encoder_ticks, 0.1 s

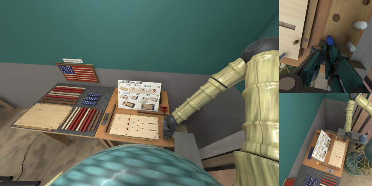R joints 112 20 22 133 -123 -33 115, 451 -153 892, 0 0 -100, 5 -100 0, 10. Torso joints 835. Base. Camera 130 12 1684, 69 11 -72, 16 -99 0
3322,2275,2293,3562,649,1672,3355,10,835,0,0,2048

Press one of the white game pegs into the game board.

3347,2273,2294,3576,670,1676,3346,0,835,0,0,2048
